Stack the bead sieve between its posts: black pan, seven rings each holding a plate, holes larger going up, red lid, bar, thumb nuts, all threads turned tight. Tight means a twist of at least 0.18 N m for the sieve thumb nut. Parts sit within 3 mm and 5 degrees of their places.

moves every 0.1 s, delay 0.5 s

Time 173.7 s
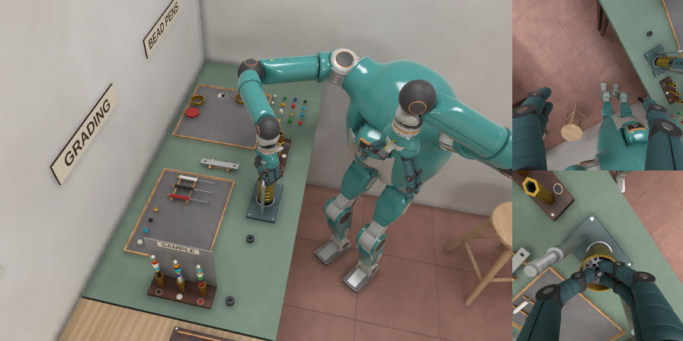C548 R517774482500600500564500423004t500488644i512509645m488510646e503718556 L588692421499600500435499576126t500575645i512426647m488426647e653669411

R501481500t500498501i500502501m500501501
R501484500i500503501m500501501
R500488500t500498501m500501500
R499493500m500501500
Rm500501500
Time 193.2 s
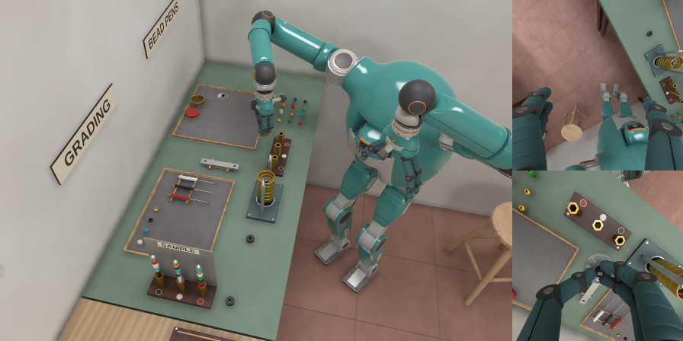C548 R515758526500600500543500410004t500489644i512511645m488509646e512701601 L588692421499600500435499576126t500575645i512426647m488426647e653669411

R502496450500492500500
R502504455500493500500
R502513464499495500500
R501517477t500504499i500496499m500498499
R500517490499499501500
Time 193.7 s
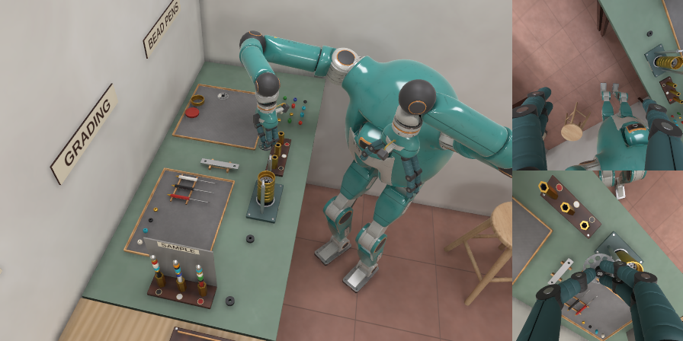C548 R516749499500600500558500418004t500489644i512511645m488509646e504704571 L588692421499600500435499576126t500575645i512426647m488426647e653669411

R500512498m500497499
R500506500t500505498i500495498
hold
R500501500
hold
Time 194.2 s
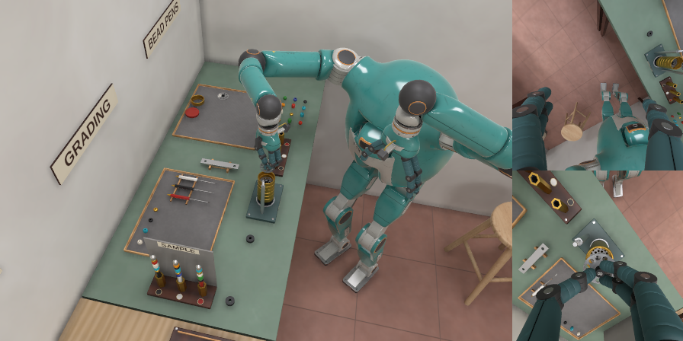C548 R517755482500600500564500423004t500489644i512511645m488509645e504708556 L588692421499600500435499576126t500575645i512426647m488426647e653669411

hold
hold
R500509500
R499518500
R499520500
R499518500
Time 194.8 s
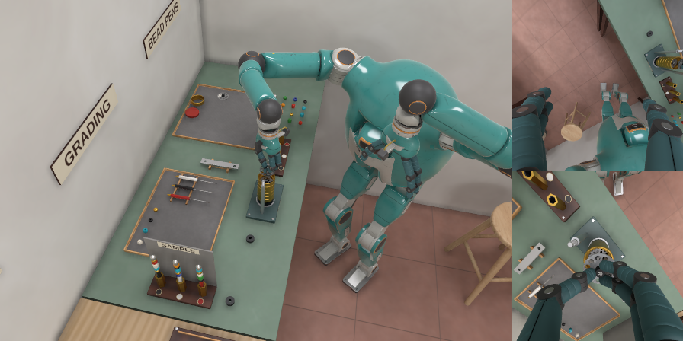C548 R517757482500600500564500423003t500490644i512511645m488509645e504710555 L588692421499600500435499576126t500575645i512426647m488426647e653669411

R500515500
R501512500
R500510500
R500508500
hold
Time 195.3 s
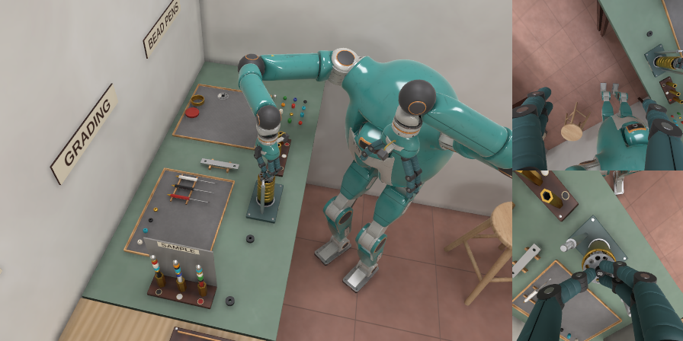C548 R517764482500600500564500423003t500490644i512511645m488509645e504713556 L588692421499600500435499576126t500575645i512426647m488426647e653669411

R500501500
Rm500497499
hold
Rt500504499i500496499m500498499
Rt500501500i500499500m500499500
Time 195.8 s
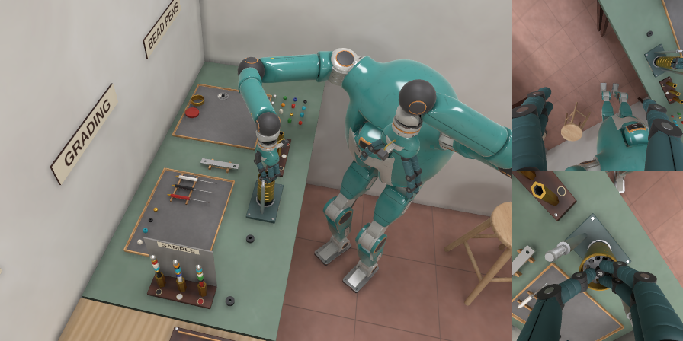C548 R517770482500600500564500423003t500490644i512511645m488509645e503716556 L588692421499600500435499576126t500575645i512426647m488426647e653669411

Rt500499500i500501500m500501500
Rt500498500i500502500m500502500
Rt500497500i500502500m500503500
Rt500498500i500502500m500502500
R500499500
R500492500i500503500
R500484500t500498501m500502501e500489498
R500481500i500501500m500502500e500487499
R500483500t500498501i500500501m500503501
R500485500t500498501i500501501
R500490500m500502501
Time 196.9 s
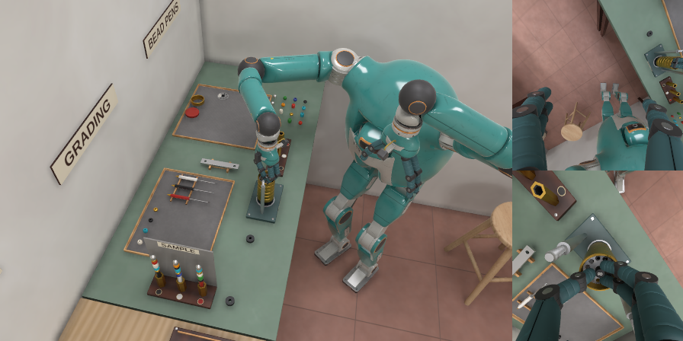C548 R517769482500600500564500423007t500488644i512512645m488511645e503716556 L588692421499600500435499576126t500575645i512426647m488426647e653669411

Rt500498500
R500499500
R500500500t500499500m500501500
hold
R500498500t500495500i500505500m500505500
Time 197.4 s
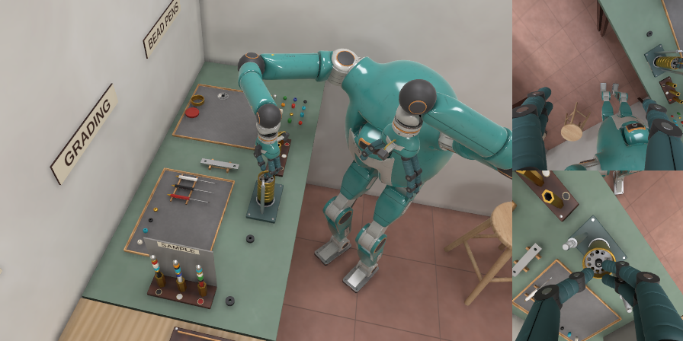C548 R517761482500600499564500423012t500485645i512514646m488514646e504711556 L588691421499600500435499576126t500575645i512426647m488426647e653669411

R499486502t500487500i500514500m500513500
R496475507t500480500i500521500m500521500
R489478521500501500500t500478500i500523500m500523500
R481488536500502500500
R477499546501502500500i500509500
R475506547501502500500e503497548
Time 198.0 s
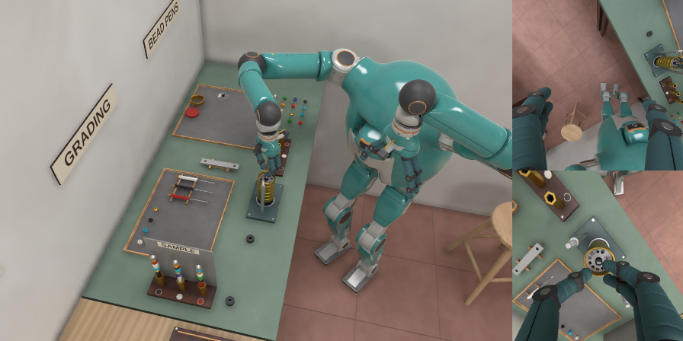C548 R517759482500600500564500423016t500483645i512515646m488516647e504710556 L588692421499600500435499576126t500575645i512426647m488426647e653669411

R475510546500503500500e507495550
R476510545500503500500
R476511546501502500500
R476512546501502500500
R476511546500503500500
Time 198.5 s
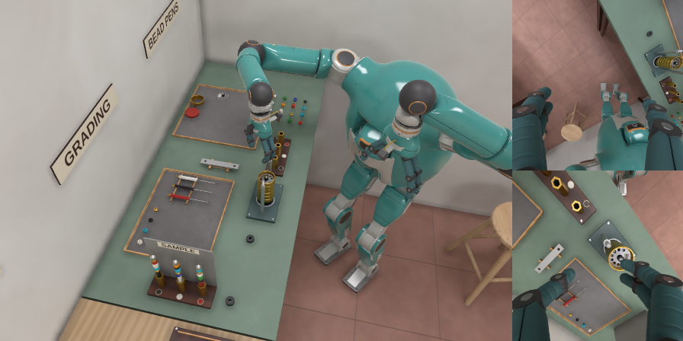C548 R508752499500600500562500422067t500458645i512541646m488541647e504706575 L588692421499600501435499576126t500575645i512426647m488426647e653669411

R476511546500503500500
R476511546500503500500
R475511545
R475511545500502500500
R476511546501503500500
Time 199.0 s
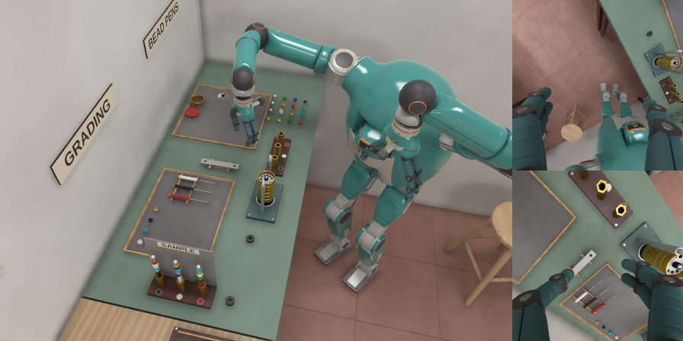C548 R495758524500600500558500419068t500457645i512542646m488542647e511704599 L588692421499600501435499576126t500575645i512426647m488426647e653669411

R476511546501503501500
R476511545500503501500
R476511545
R476511545500502500500
R476511545500503500500
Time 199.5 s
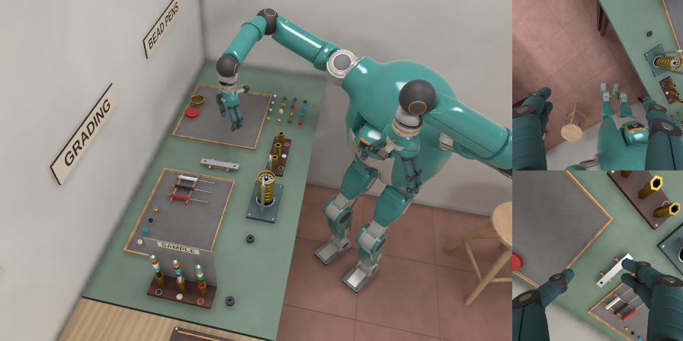C548 R481764549500600500554499416068t500457645i512542646m488542647e521699614 L588692421499600501435499576126t500575645i512426647m488426647e653669411

R475511546500503500500
R475511545500503500500
R476512545
R476512545500502500500
R476511546500503501500
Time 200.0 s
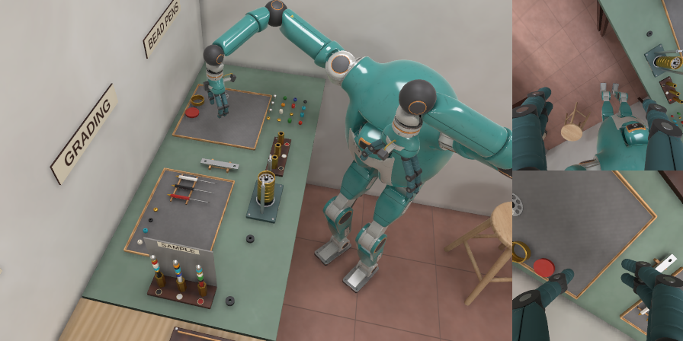C548 R468770574500600500550500413068t500457645i512542646m488542647e526696619 L588692421499600501435499576126t500575645i512426647m488426647e653669411

R476512545501503501500
R477514543501503500500
R481520534500502500500e485522487
R487524525e487520488
R492521513501501501500
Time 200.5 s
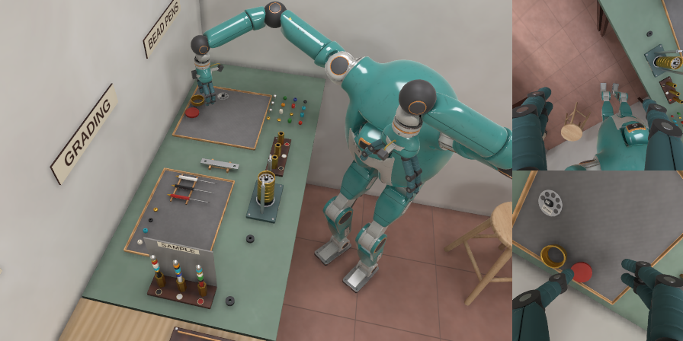C548 R456776597501600499546499411068t500457645i512542646m488542647e525698619 L588692421499600500435499576126t500575645i512426647m488426647e653669411

R498517505
R499508501
R500503500
R500501500
hold
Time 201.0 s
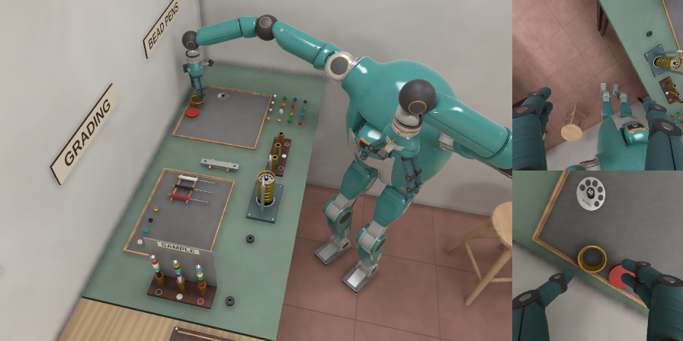C548 R445785617500600499543499410068t500457645i512542646m488542647e518709613 L588692421499600500435499576126t500575645i512426647m488426647e653669411

hold
hold
R501510501
R501519501
R500520500
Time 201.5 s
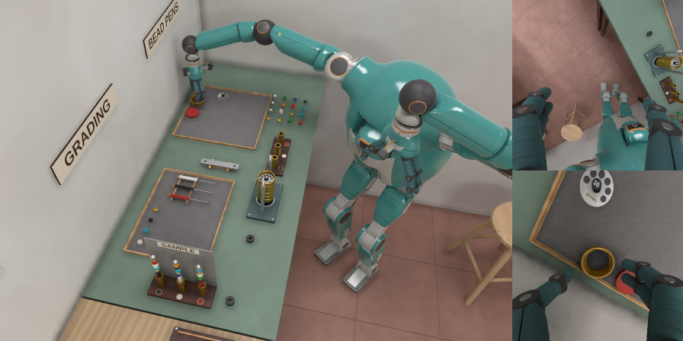C548 R444790618500600500542500409068t500457645i512542646m488542647e517712612 L588692421499600500435499576126t500575645i512426647m488426647e653669411

R500515500
R500508500
hold
hold
hold
Rt500505500i500495500m500495500
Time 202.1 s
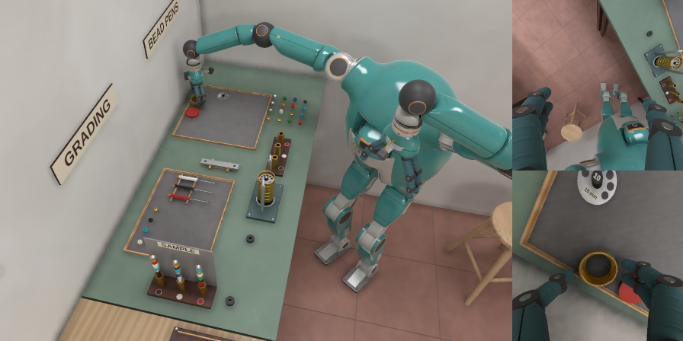C548 R445797619500600500542500409068t500457645i512542646m488542647e516716611 L588692421499600500435499576126t500575645i512426647m488426647e653669411

hold
Rt500505500i500495500m500495500
Rt500505500i500495500m500495500
Rt500501500i500499500m500499500
Rt500510499i500493499m500493499
Rt500522495i500483497m500484497
Rt500532489i500475494m500475494
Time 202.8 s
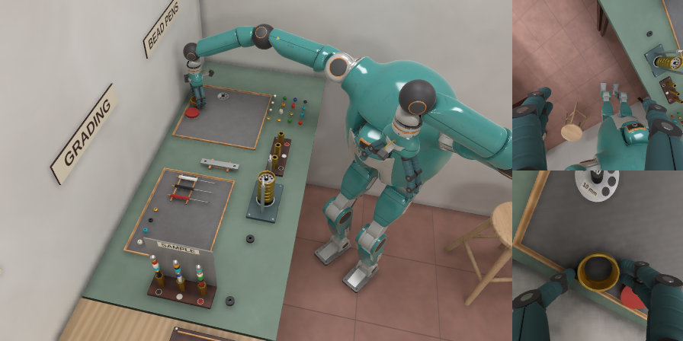C548 R445798619500600500542500409060t500461645i512538646m488538647e516716611 L588692421499600500435499576126t500575645i512426647m488426647e653669411

R500492500t500527491i500478495m500478495
R501478498t500524493i500480496m500480496
R506467490500499500500t500519495i500483497m500483497
R513464476500498500500t500516496i500486497m500486497
R519469464500497500500t500514497i500487498m500487498
R523477457500497500500t500514497
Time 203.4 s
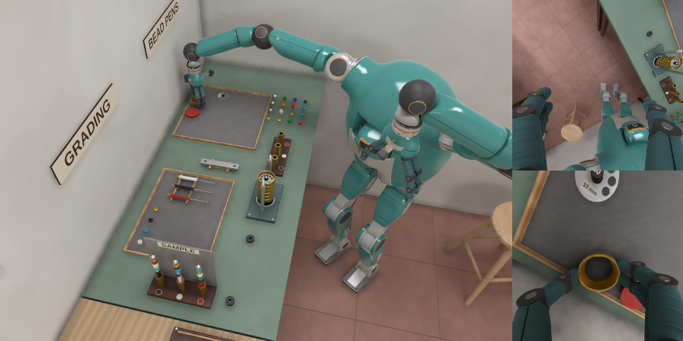C548 R445798619500600500542500409051t500466645i512535646m488535646e516716611 L588692421499600500435499576126t500575645i512426647m488426647e653669411

R525484454500498500500t500513497i500488498m500488498
R525486453500498499500
R525486453499497499500
R525486453499497500500
R525487453500497500500
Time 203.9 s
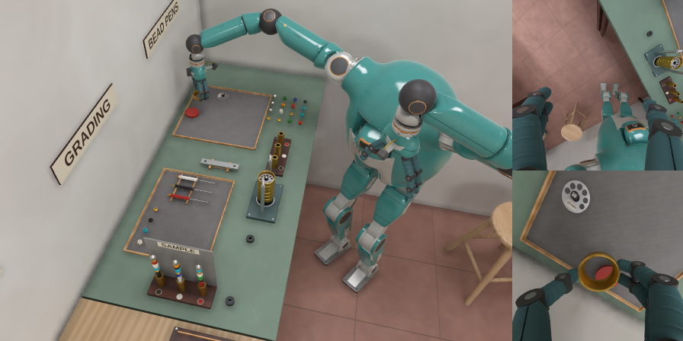C548 R452781604499600501545501411052t500466645i512535646m488535647e523701618 L588692421499600500435499576126t500575645i512426647m488426647e653669411

R525487453500497499500
R525486453500498499500
R525486453500498500500
R524486454499497500500
R525486453499497499500
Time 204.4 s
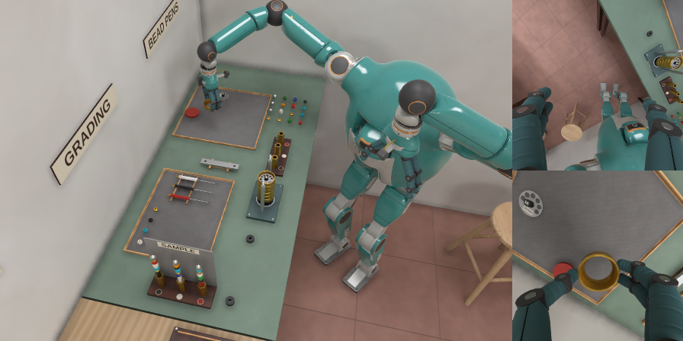C548 R466774579499600500550501413052t500465645i512535646m488535646e527696619 L588692421499600500435499576126t500575645i512426647m488426647e653669411

R525487454500498499500e484507482
R525487453500498500500e482506477
R524486453500497500500
R525487454500497499500
R525487453499497499500
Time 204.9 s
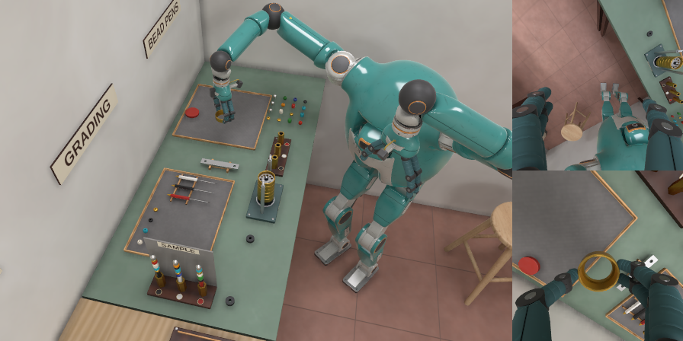C548 R480766553500600500554500416052t500465645i512535646m488535646e522699615 L588692421499600500435499576126t500575645i512426647m488426647e653669411

R524486453
R524486453500498500500
R525486453500497500500
R525487453500497500500e489500455
R525487453499497499500
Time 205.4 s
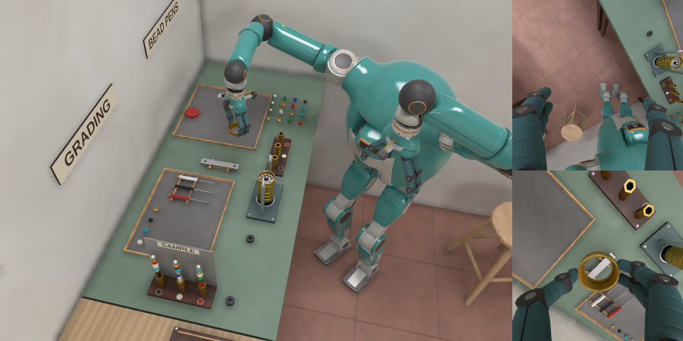C548 R493759527500600500558500418052t500465645i512535646m488535646e511704600 L588692421499600500435499576126t500575645i512426647m488426647e653669411

R525489453
R526492452500498500500
R522500458500498500500
R516514469
R509522482499499500500
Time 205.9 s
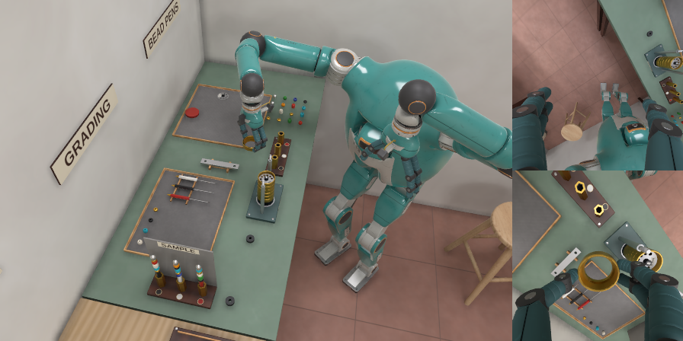C548 R505752504499600500561501421052t500465645i512535646m488535646e505706581 L588691421499600500435499576126t500575645i512426647m488426647e653669411

R504520493
R501513499
R500507500
hold
hold
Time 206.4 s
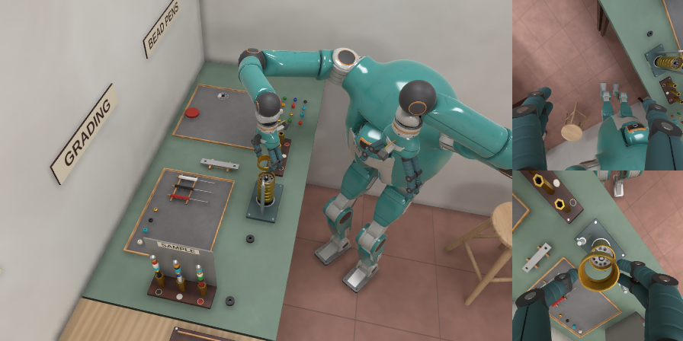C548 R517755482500600500564500423052t500465645i512535646m488535646e504709555 L588692421499600500435499576126t500575645i512426647m488426647e653669411

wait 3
R500507500
R499514500
R500515500e499504500
R500512500
R500508500
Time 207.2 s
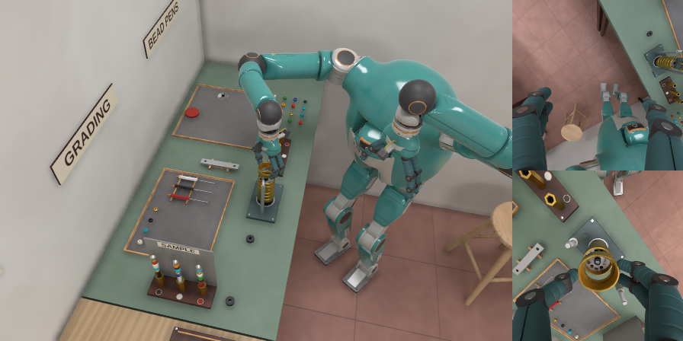C548 R517758482500600499564500423052t500465645i512535646m488535646e504711555 L588692421499600500435499576126t500575645i512426647m488426647e653669411

R500506500500500500500
hold
hold
Rt500510499i500491499m500491499
Rt500504500i500497500m500497500
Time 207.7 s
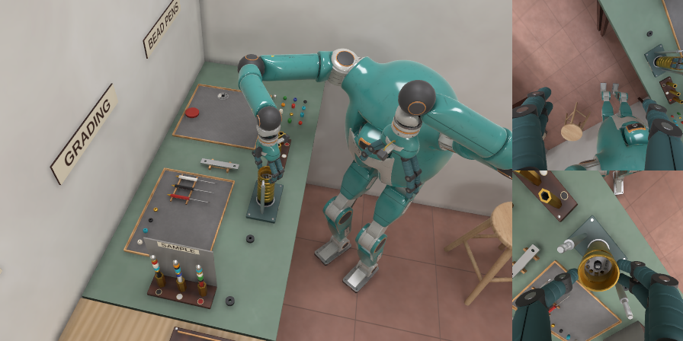C548 R517765482500600500564500423052t500465645i512535646m488535646e503713556 L588692421499600501435499576126t500575645i512426647m488426647e653669411

Rt500499500i500501500m500501500
Rt500498500i500502500m500502500
Rt500497500i500503500m500503500
R500501500t500496500i500504500m500504500
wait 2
R500499500
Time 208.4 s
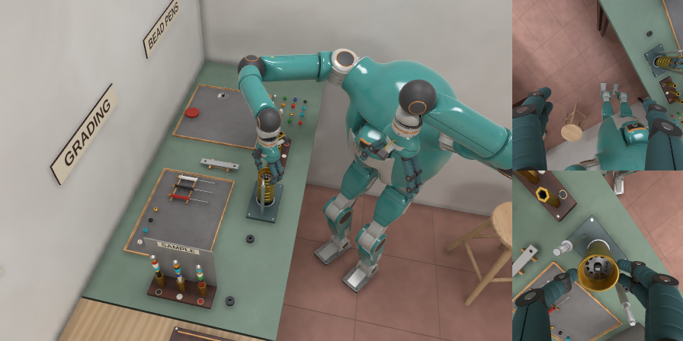C548 R517766482500600500564500423055t500464645i512536646m488536647e503714556 L588692421499600500435499576126t500575645i512426647m488426647e653669411

R500493500
R500486500
R500484500
R500487500
R500490500
R500492500
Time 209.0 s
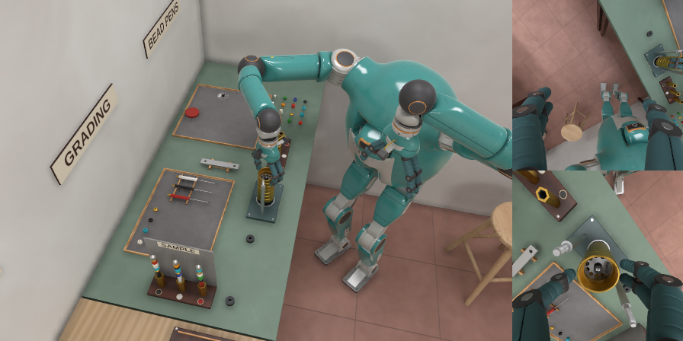C548 R517765482500600500564500423063t500459645i512540646m488540647e503713555 L588692421499600500435499576126t500575645i512426647m488426647e653669411

hold
hold
hold
R498488505t500508500i500492500m500492500
R496477513t500512500i500488500m500488500
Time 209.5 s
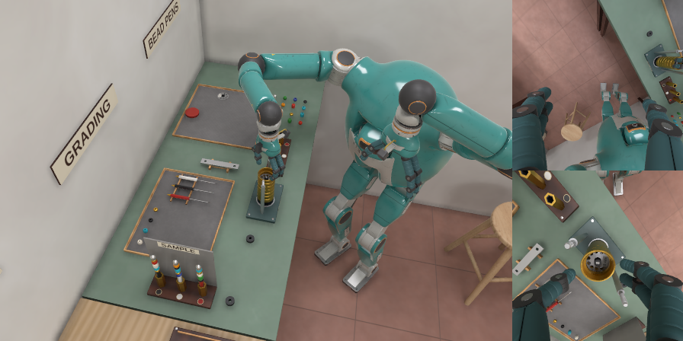C548 R517758482500600500564500423063t500459645i512540646m488540647e504710555 L588692421499600500435499576126t500575645i512426647m488426647e653669411

R492479529t500512500i500488500m500488500
R487490543t500512500i500488500m500488500
R485499550e502494552
R485504551t500509498i500493499m500493499e506493554
R485508550t500503500i500497500m500497500e510494553
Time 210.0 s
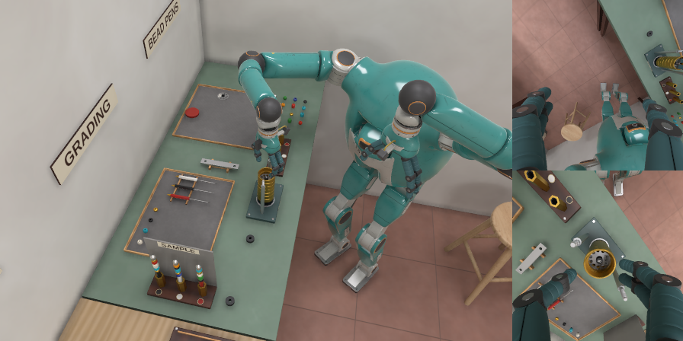C548 R517755483500600500564500423056t500463645i512536647m488536647e504710556 L588692421499600501435499576126t500575645i512426647m488426647e653669411

R485510549501500500500t500507498i500495499m500494499
R485510549t500518493i500486495m500485495
R485512549t500503499i500497499m500497499
R485512549t500509497i500491498m500492498
R485513549t500490505i500506503m500507503
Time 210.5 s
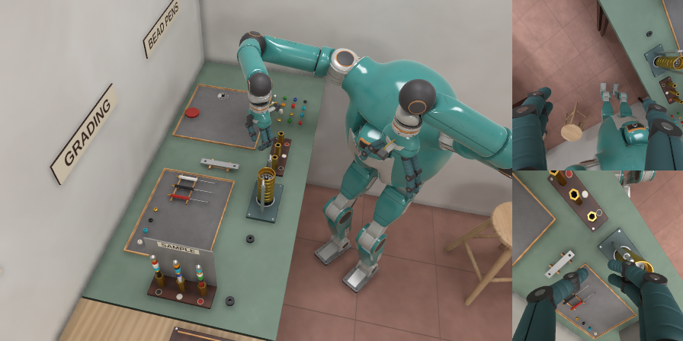C548 R510752507500600499564499423026t500479645i512522646m488522646e505705579 L588692421499600501435499576126t500575645i512426647m488426647e653669411

R486513549t500491504
R485512549m500506502
R485512549
R485512548
R485512549
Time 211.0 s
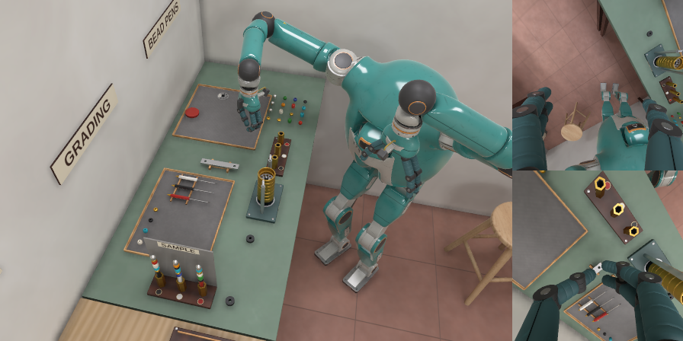C548 R501758534500600500564500423005t500490642i512512644m488512644e515701606 L588692421499600501435499576126t500575645i512426647m488426647e653669411

R485512548e524489515
R485512549
R485512548
R485513549
R485513549
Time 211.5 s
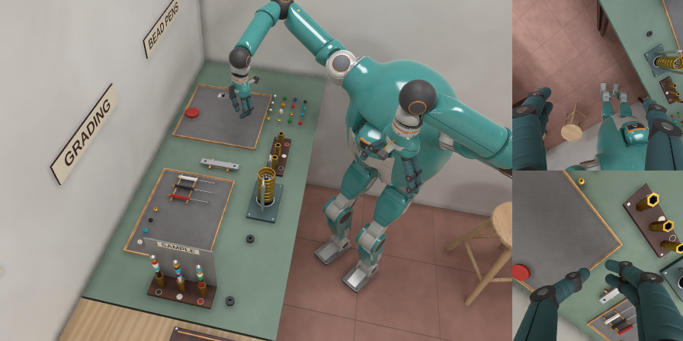C548 R493765561500600499564499423021t500480646i512519646m488518646e531691622 L588692421499600501435499576126t500575645i512426647m488426647e653669411

R485512549
R485512549
R485513548
R485513548
R485513548500499501500
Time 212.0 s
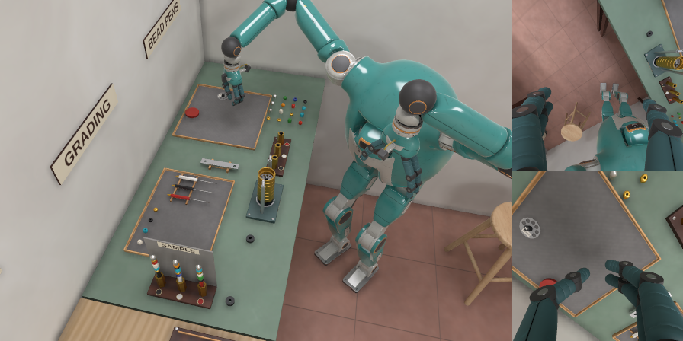C548 R485772588500600500564499423021t500480646i512519646m488518646e542686627 L588692421499600500435499576126t500575645i512426647m488426647e653669411

R486515546
R489520536
R492524525
R496522513
R498516504
